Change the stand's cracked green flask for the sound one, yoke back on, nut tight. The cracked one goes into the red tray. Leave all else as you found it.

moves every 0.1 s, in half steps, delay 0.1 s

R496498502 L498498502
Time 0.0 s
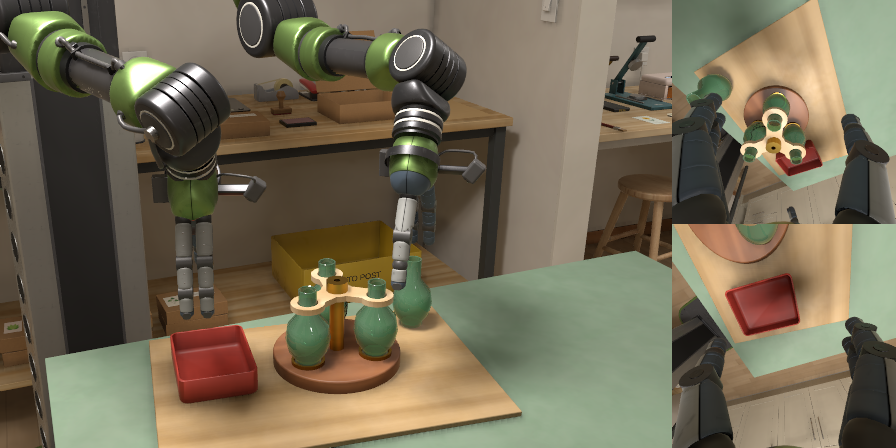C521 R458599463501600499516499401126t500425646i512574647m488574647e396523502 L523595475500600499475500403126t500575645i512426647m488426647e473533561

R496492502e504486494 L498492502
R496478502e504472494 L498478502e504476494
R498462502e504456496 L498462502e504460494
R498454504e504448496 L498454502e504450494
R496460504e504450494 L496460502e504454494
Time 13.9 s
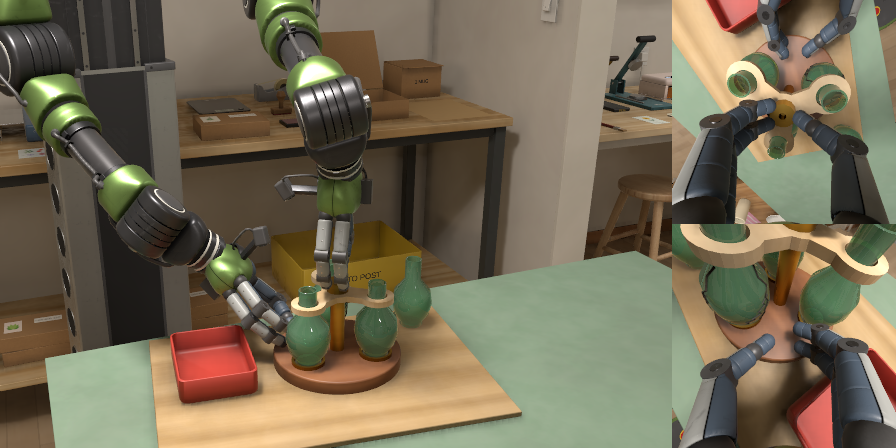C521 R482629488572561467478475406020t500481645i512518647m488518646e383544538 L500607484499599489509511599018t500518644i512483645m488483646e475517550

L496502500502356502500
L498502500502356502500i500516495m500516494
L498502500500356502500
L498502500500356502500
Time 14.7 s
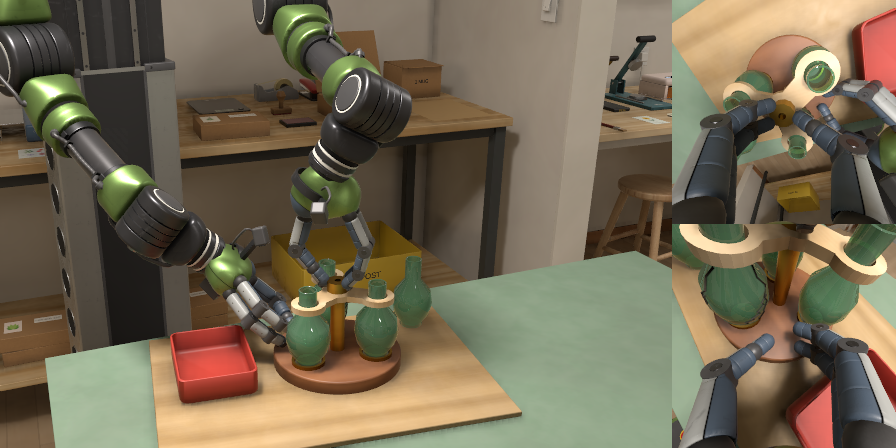C521 R482629488572561467478475406021t500481646i512518647m488518646e383544538 L499606484512599499401512505018t500518644i512483646m488483646e478525560

L502502500500356502500
L502502500498356502500
L502502502498356502500
L502502502498364502500
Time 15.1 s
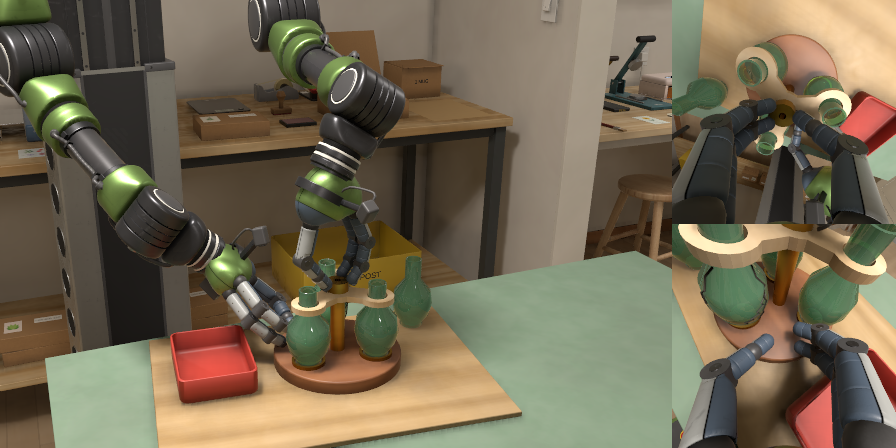C521 R482629488572561467478475406021t500480646i512518647m488518646e383545538 L499606483507599509435512425018t500518644i512483646m488483646e474534571

Rt500492502 L502502502496402502500
L500504502496444500500
hold
hold
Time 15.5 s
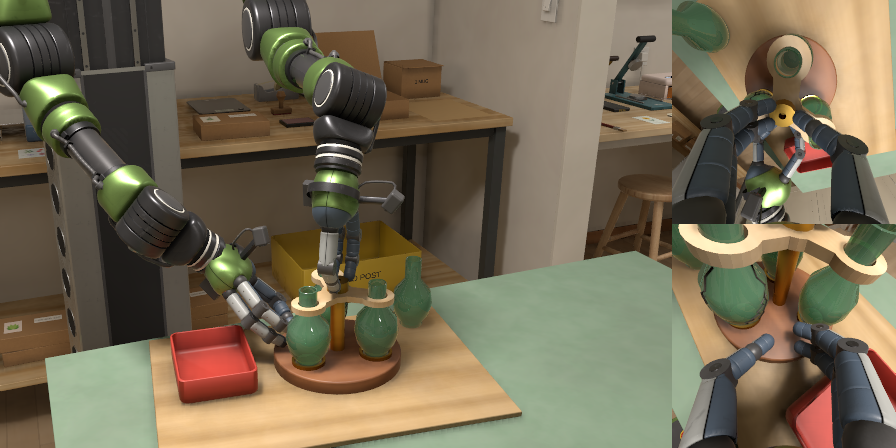C521 R482629488572561467478475406021t500481645i512518647m488518646e383545538 L500606483502599510479511403018t500518644i512483646m488483646e471537574

L498502502500498500500
hold
hold
L498500504t500489496i500508497m500508497
L498496504500502500500t500501500i500501500m500501500
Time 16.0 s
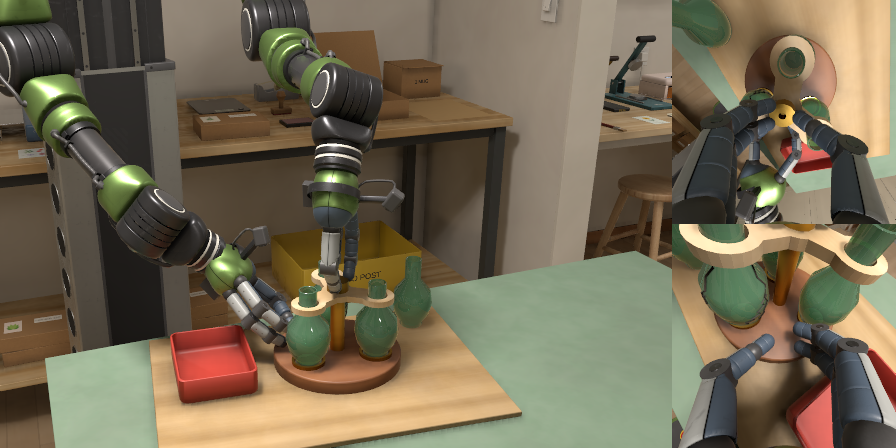C521 R482629488572561467478475406020t500481645i512518647m488518646e383545538 L500606483502599510482511402018t500518644i512483646m488483646e471537574

L498492504500514500500t500501500i500499500m500499500
L498488502500532502500
L498488502500564502500t500500499i500498500m500498500
Rt500492503 L498492502500596500500t500502500i500497500m500496500
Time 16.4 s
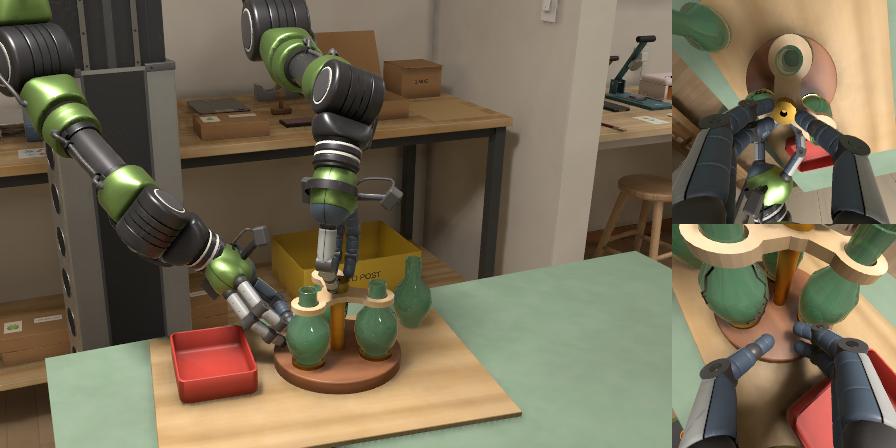C521 R482629488572561467478475406021t500481645i512518647m488518646e383545538 L499605483503599510472511405022t500521645i512482646m488482646e471537575

L498496502500620500500t500504500i500496500m500496500
L498498502498630502500t500503500
L498498502498634502500t500502500i500497500m500497500
L498498502498634502500
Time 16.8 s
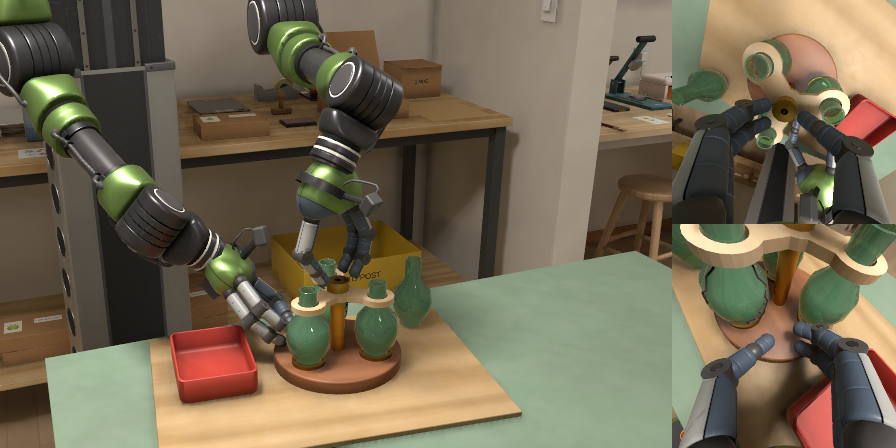C521 R482629488572561467478475406020t500481646i512518647m488518646e383545538 L499605484510599506414511449029t500524645i512478646m488478646e476532568

Rt500492502 L498498502500636502500t500501501m500498501
L500498504500634502500t500502501
L500498504500634502500i500499500
L500498504500634502500m500499500
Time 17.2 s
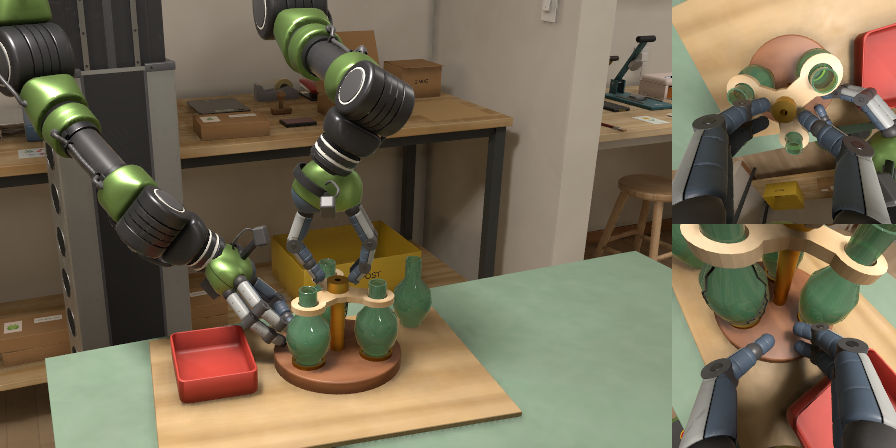C521 R482629488572561467478475406020t500481646i512518647m488518646e383545538 L499605484511599498402511513032t500525645i512476646m488476647e478526561

L500498504502634500500
L500498504502634500500
L500498504502634500500
L500498504502634500500
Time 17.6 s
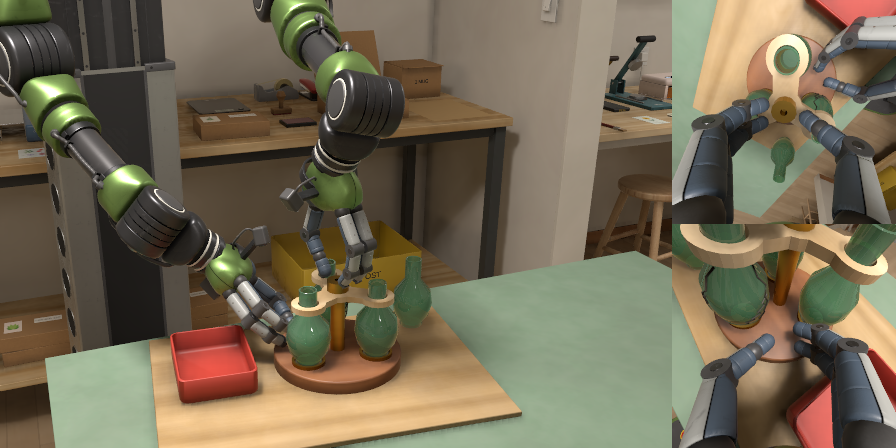C521 R482629488572561467478475406020t500481646i512518647m488518646e383545538 L500605484507599491438511578033t500526646i512476646m488475647e479519553

L502498504502634500500
L502498502502636500500
L504498502500636500500
L502500502500636500500
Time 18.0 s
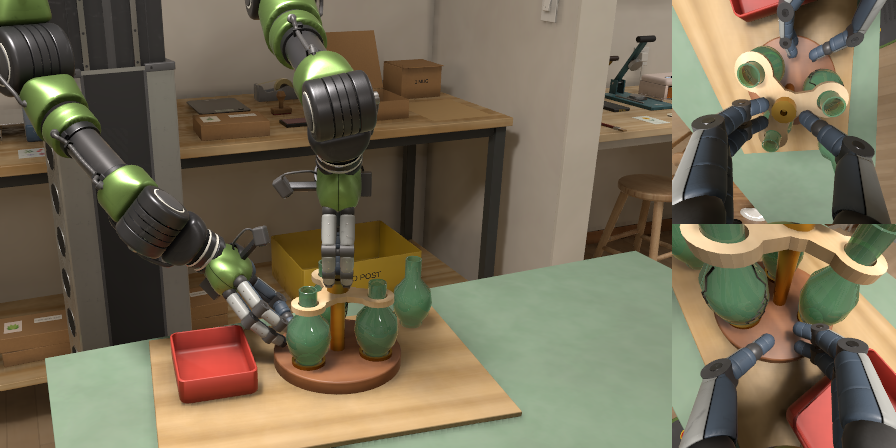C521 R482629488572561467478475406020t500481646i512518647m488518646e383545538 L500604484499599489509511599033t500526646i512476646m488475647e476518551

L502500502500634500500
L502500502502634498500
L502498500500634498500
L502500500500634498500
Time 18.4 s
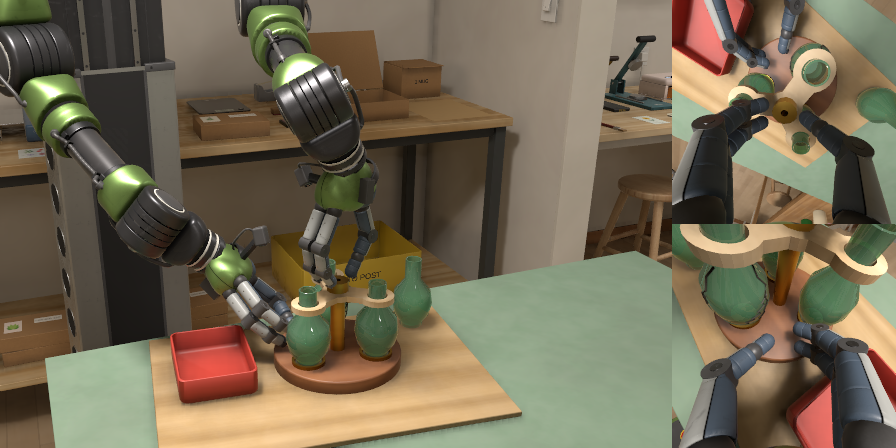C521 R482629488572561467478475406020t500481646i512518647m488518646e383545538 L500605484491599493575511565033t500526646i512476646m488475647e471525557

L502500500500634498500
L502500500500634498500
L500498500500634498500
Rt500492501 L500500500498630498500
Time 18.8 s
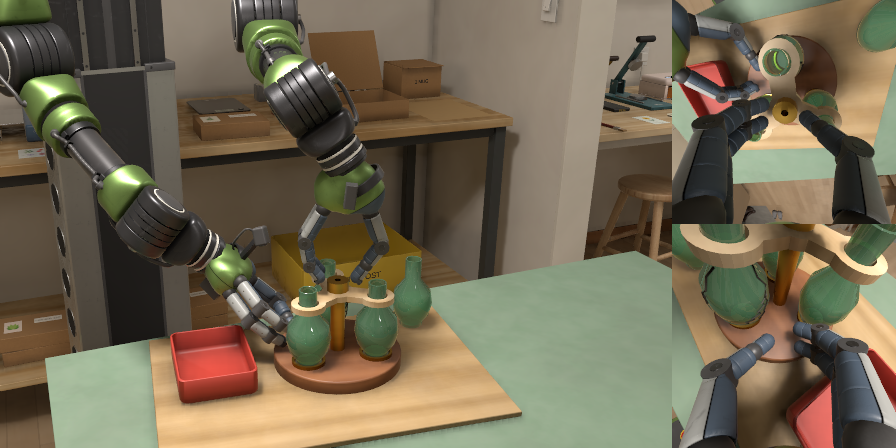C521 R482629488572561467478475406020t500481646i512518647m488518646e383545538 L500605484489599501599511495033t500526646i512476646m488475647e468532566

L502504498498606498500
L502510500498576498500t500496500i500504500m500504500
L502512500498542500500t500495500m500505500
L500512502t500495500i500504500m500505500
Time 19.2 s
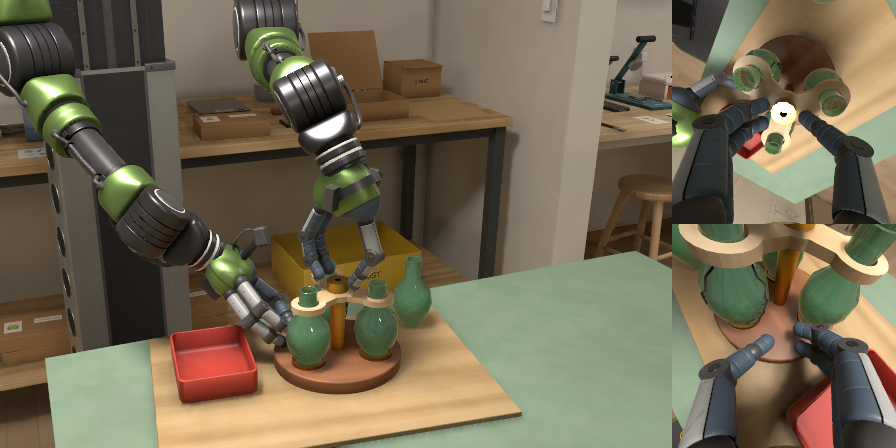C521 R482629488572561467478475406021t500481645i512518647m488518646e383544538 L500605484492599506581511442030t500524646i512477646m488477647e467536572

Rt500493503 Lt500495500i500504500m500505500
L498504502500502500500t500499500i500504500m500505500
Li500504500m500501500
Lt500496499i500501500m500503499
Lt500489496i500504498m500506497
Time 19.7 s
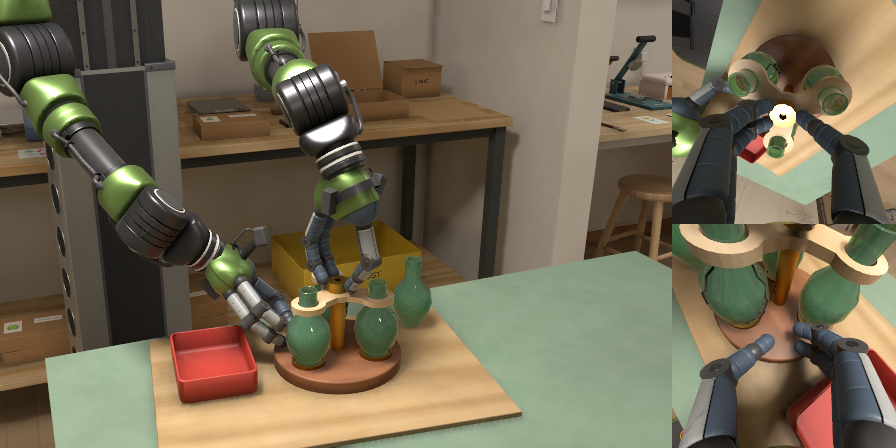C521 R482629488572561467478475406020t500481645i512518647m488518646e383544538 L500607484492599506578510438022t500521646i512482646m488481647e467537573

Lt500483494i500508497m500510496
Lt500483493i500510496m500511496
Lt500484494
L500500502500476500500
L500500504500434500500
L500500504500394500500i500509497m500512496
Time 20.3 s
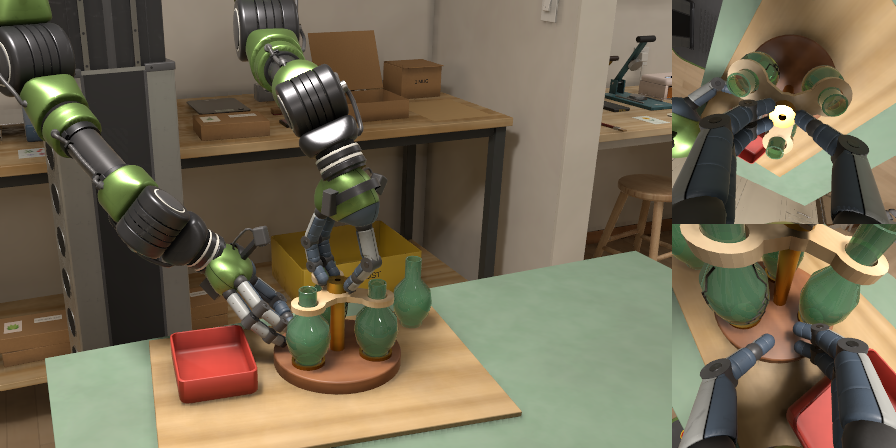C521 R482629488572561467478475406020t500481645i512518647m488518646e383545538 L500607484492599506579510440020t500519645i512483646m488482646e467537573

Rt500492503 L500500504502370500500
L500498504502362500500
L500498504502358500500
L498498504502358498500
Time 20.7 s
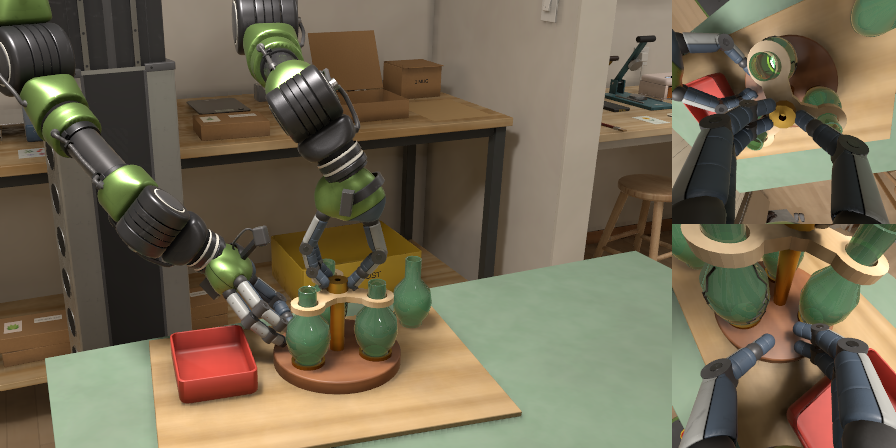C521 R482629488572561467478475406020t500481646i512518647m488518646e383545538 L500607484488599500599512499020t500519645i512483646m488482646e468533566

L498498504502358498500
L498498504502358498500
L498498504502358500500
L498498504502358500500
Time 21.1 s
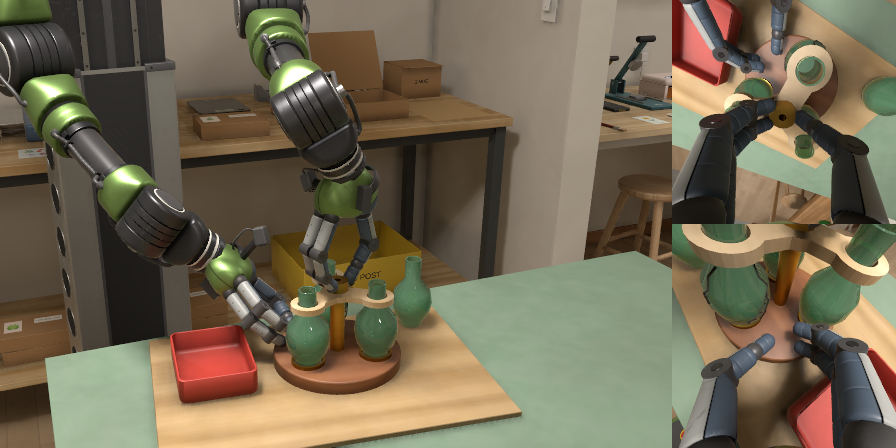C521 R482629488572561467478475406020t500481646i512518647m488518646e383545538 L500607484492599492570511570020t500519645i512483646m488481646e471525556

L498498504502358500500
L496500504502358502500
Rt500491502 L496500504502358502500
L498498502502358502500
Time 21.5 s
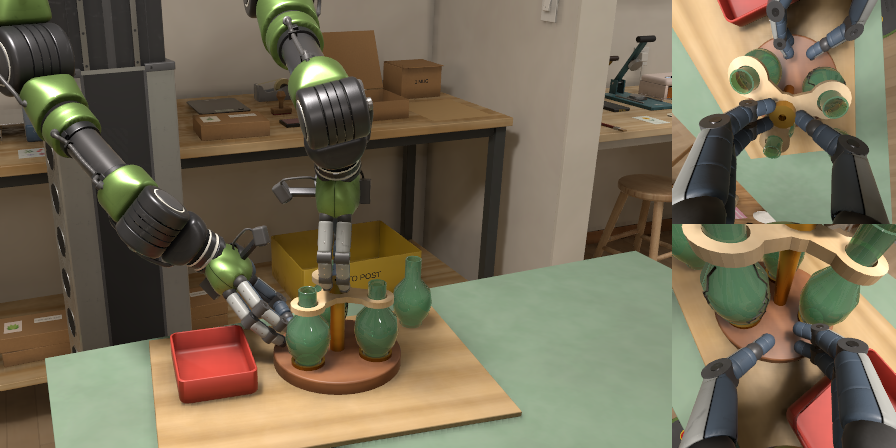C521 R482629488572561467478475406020t500481646i512518647m488518646e383545538 L499607484501599489499511599020t500519645i512483646m488481646e476516549

L498498502502358502500
L498500502500358502500
L498500500500358502500
L498500500500358502500
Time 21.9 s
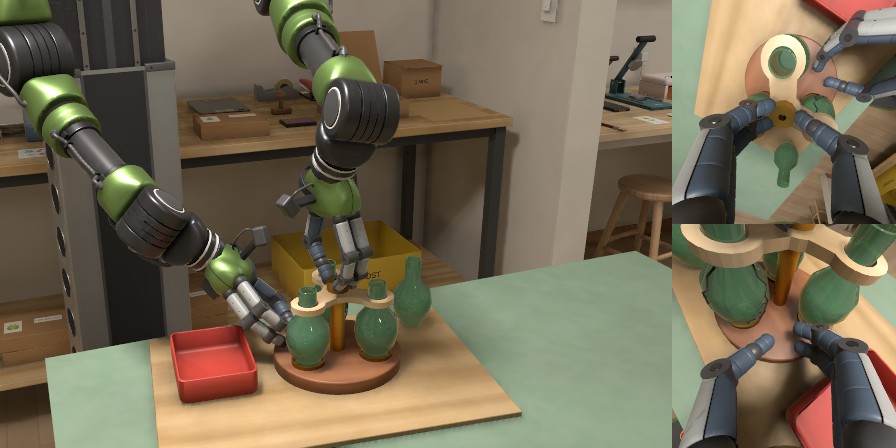C521 R482629488572561467478475406021t500480646i512518647m488518646e383545538 L499607484509599493428511569020t500519645i512483646m488481646e479517551

L500500500500358502500
L500500500498356502500
Rt500492501 L500500500498356502500
L500500500498358502500
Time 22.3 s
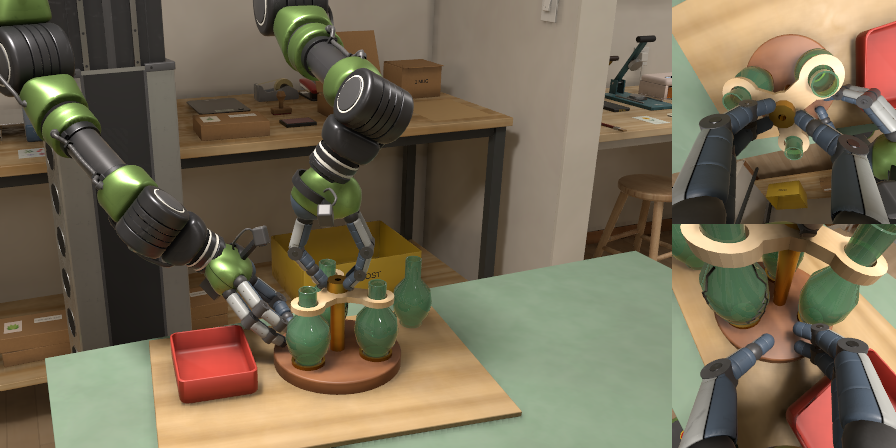C521 R482629488572561467478475406021t500480646i512518647m488518646e383545538 L499607483511599501401511496020t500519645i512483646m488481646e478526560

L502500502498358502500
Rt500493502 L502500502498358500500
L502500502498358500500
L500500502498382500500
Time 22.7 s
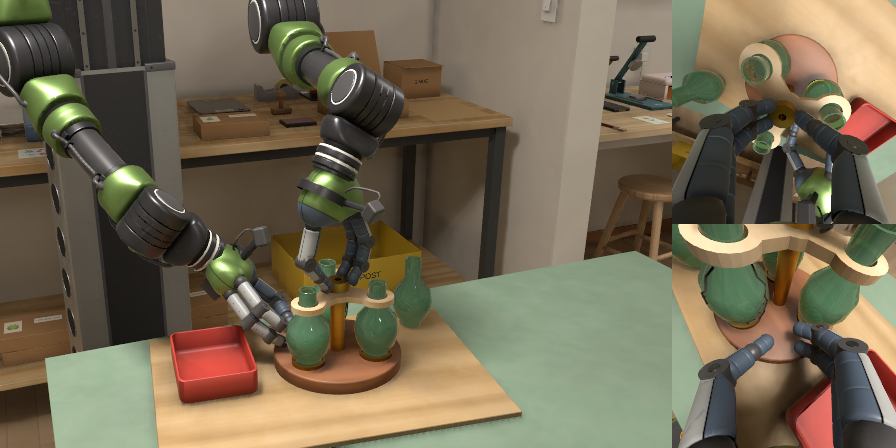C521 R482629488572561467478475406021t500480645i512518647m488518646e383545538 L499607483507599509434511426020t500519645i512483646m488481646e474534570

L500500500496424500500
Rt500493503
Rt500493503
Rt500493503
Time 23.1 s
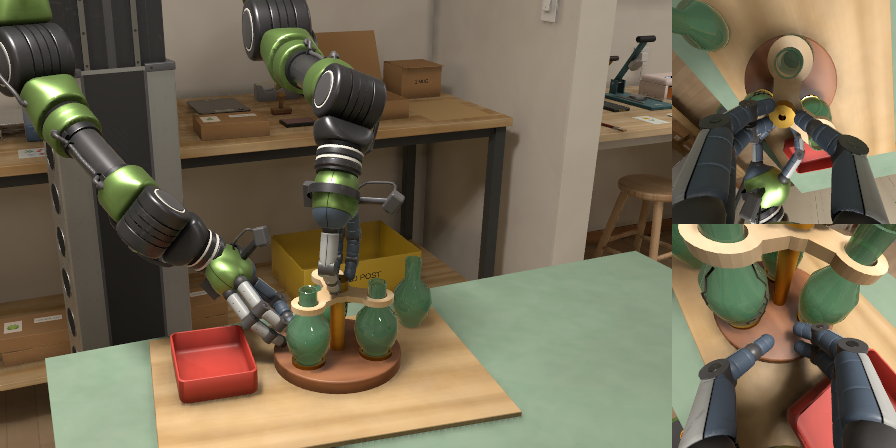C521 R482629488572561467478475406021t500481645i512518647m488518646e383545538 L500607483502599510479510403020t500519645i512483646m488481646e471537574

hold
L498500502500500500500
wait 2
L498498502t500489497i500507498m500510497
L498494502500502500500t500496499i500502499m500503499
L498488502500514500500t500501500i500499500m500499500
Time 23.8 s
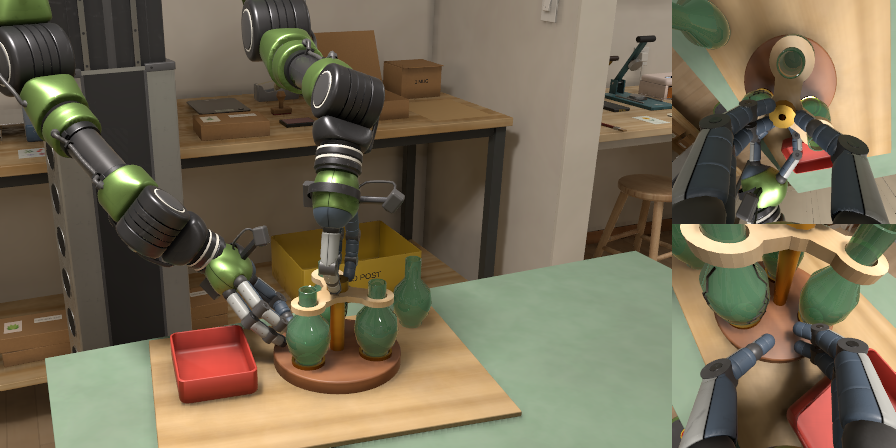C521 R482629488572561467478475406020t500481645i512518647m488518646e383545538 L500606483502599510480510403021t500520645i512482646m488481646e471537575

L498484502500532500500
L498486502500570500500t500501499i500499500m500498500
L498492502500604500500t500501499i500497500m500497500
L498498502500630500500t500503500i500496500m500496500
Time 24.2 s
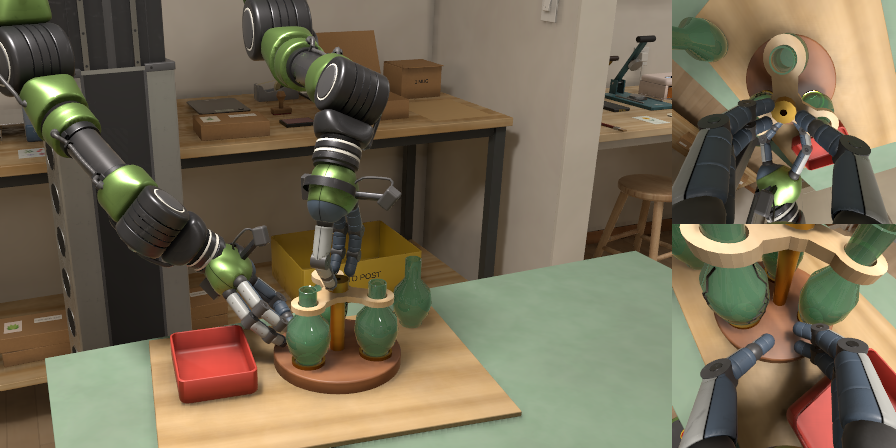C521 R482629488572561467478475406020t500481646i512518647m488518646e383545538 L499605484504599510458511410024t500521645i512481646m488480646e472536574

L498498500500640500500i500496500
L498498502500644502500t500503500
L498498502500646502500t500502500i500498500m500499500
L498498504500646502500m500499500
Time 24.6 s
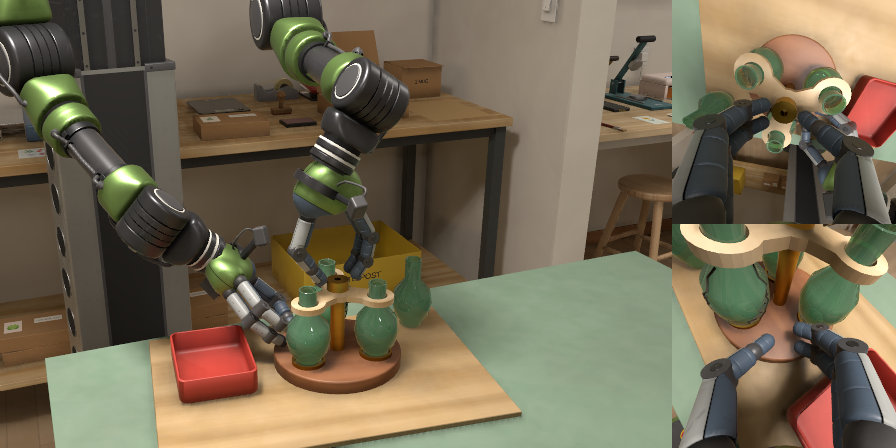C521 R482629488572561467478475406020t500481646i512518647m488518646e383545538 L499605484511599504407511466031t500524645i512477646m488476646e476531567

L498498504500644502500
L498498504500644502500
L500498504502644502500
L500498504502646502500t500500501
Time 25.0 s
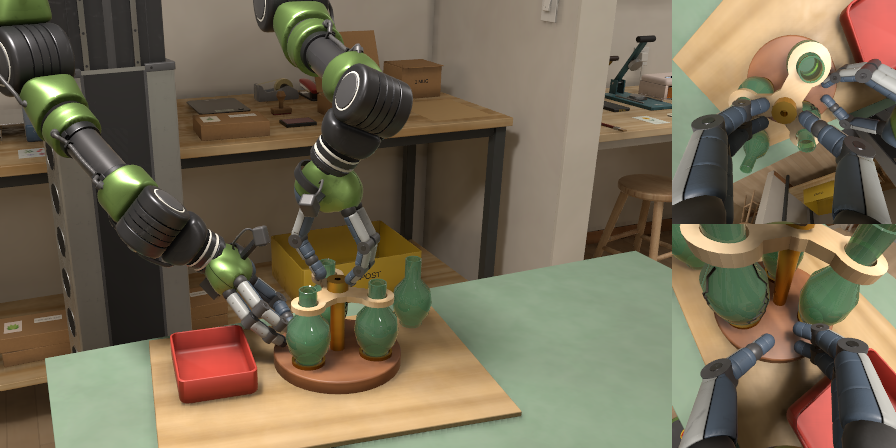C521 R482629488572561467478475406020t500481646i512518647m488518646e383545538 L499605484510599494416511554032t500525645i512476646m488476646e479521555

L500498504502646502500i500499501
L500498504502646502500
L502498504502644500500
L502498504500644500500
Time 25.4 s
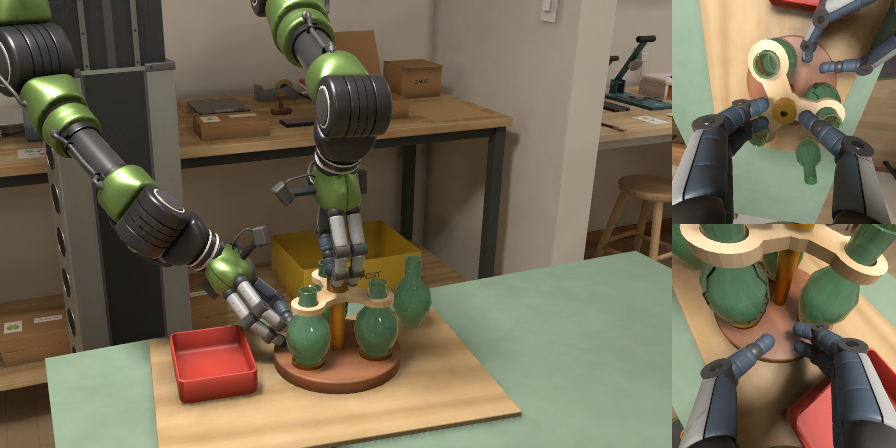C521 R482629488572561467478475406020t500481646i512518647m488518646e383545538 L500605484502599489473511596033t500525646i512475647m488476646e478517550

L504498504500644500500
L502498502500646498500
L504498502502646498500
L502500500502646498500
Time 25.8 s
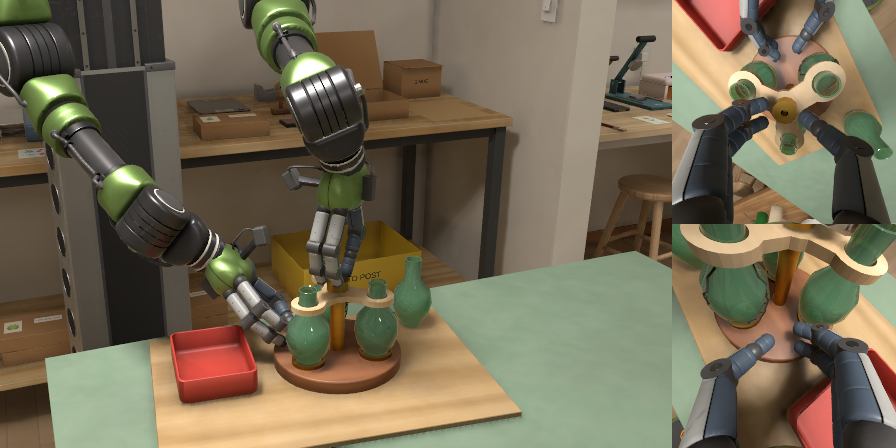C521 R482629488572561467478475406020t500481646i512518647m488518646e383545538 L500604484494599490551512585033t500525646i512475647m488476646e473522554

L502500500500644498500
L502500500500644498500
L502500500500644498500
L502498500500646498500
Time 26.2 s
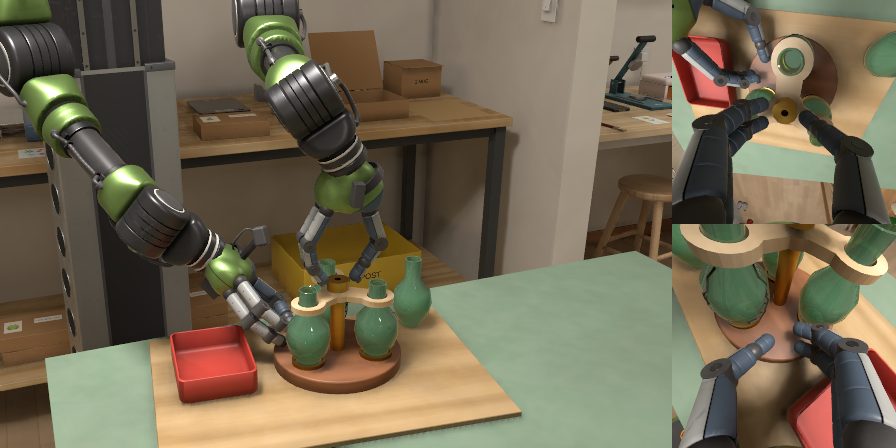C521 R482629488572561467478475406020t500481646i512518647m488518646e383545538 L500605484488599498597512520033t500525646i512475647m488476646e469530562

L500500500498640498500
L502504498498614498500
L502510498498580498500t500495500i500505500m500504500
L502512500498544500500t500494500i500506500m500505500
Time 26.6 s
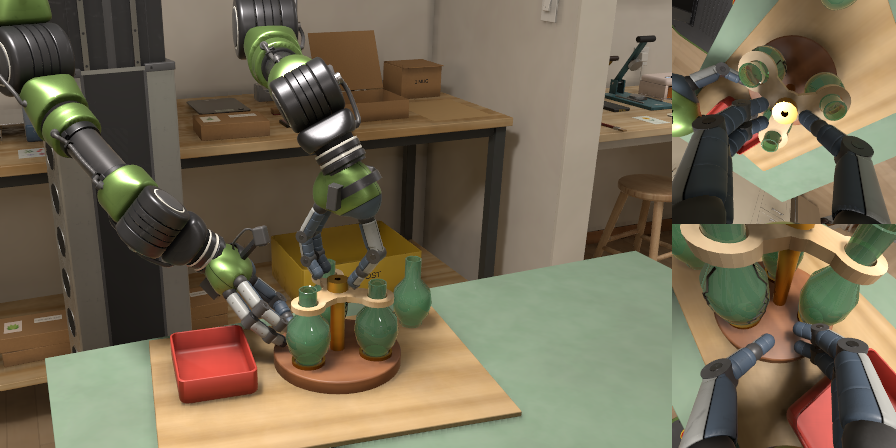C521 R482629488572561467478475406020t500481646i512518647m488518646e383545538 L500605484491599506586511449033t500525646i512475647m488476646e467536571

L500512500t500494500i500506500
Lt500494500i500506500m500505500
L500504502500502500500t500499499i500501499m500505500
Lt500498499i500502499m500501500
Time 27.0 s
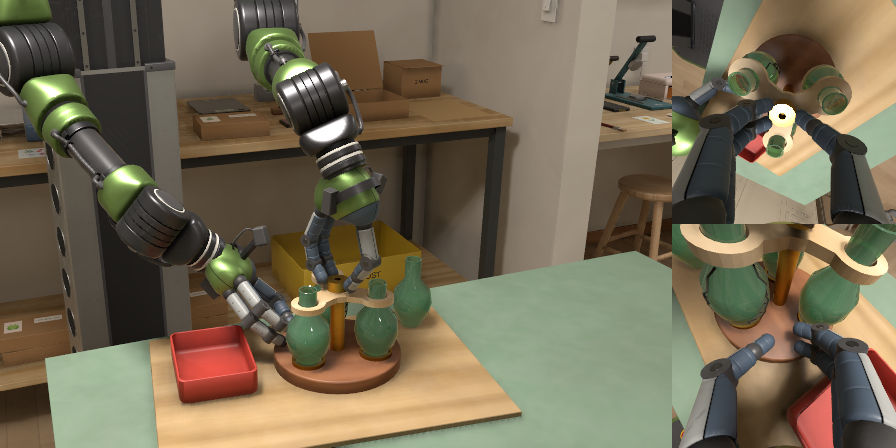C521 R482629488572561467478475406020t500481646i512518647m488518646e383545538 L500606483491599506578511438022t500519646i512480647m488481647e467537573

Rt500492502 Lt500492497i500507497m500504498
Lt500487495i500510497m500507497
Lt500488496
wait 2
L500500502500476500500
L500500504500434500500m500507498
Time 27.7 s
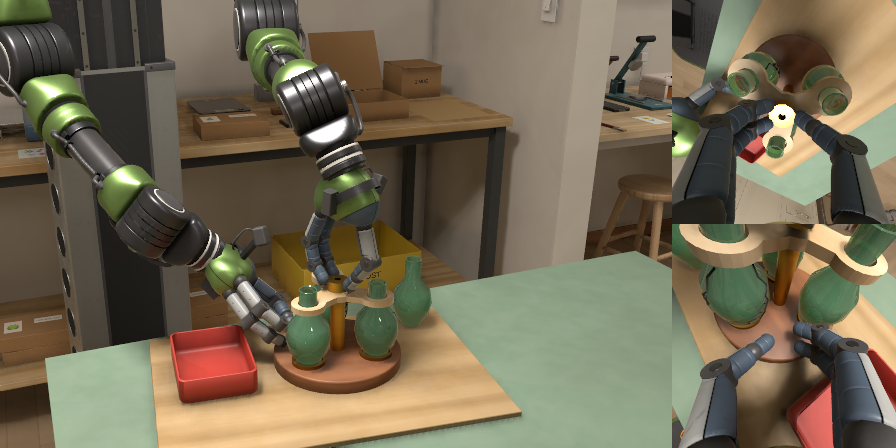C521 R482629488572561467478475406021t500481646i512518647m488518646e383545538 L500607483492599507578511438020t500518645i512481646m488482646e467537573

L500500504500394500500
Rt500493502 L500500504500370500500t500488495i500509497m500508497
L500500504500362500500t500486495i500510497m500509497
L500500504502358498500t500484494i500511496m500510496
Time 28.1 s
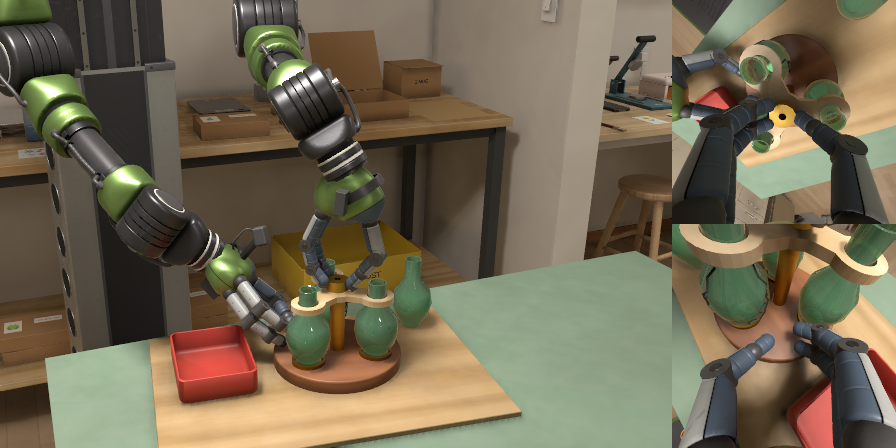C521 R482629488572561467478475406020t500481645i512518647m488518646e383545538 L500607484489599502597511480020t500519645i512482646m488482646e468534569

L498500506502358498500m500510497
L498500506502358498500t500485495
L498498504502358500500
L496498504502358500500
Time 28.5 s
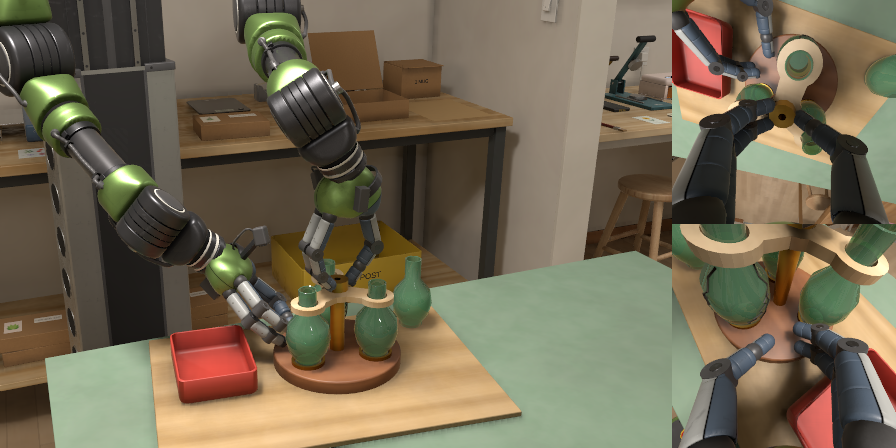C521 R482629488572561467478475406020t500481645i512518647m488518646e383545538 L500607484491599493582511556019t500518645i512482646m488482646e470527559

Rt500492502 L496498504502358502500
L496500504502358502500
L496500502502358502500
L496498502502358502500
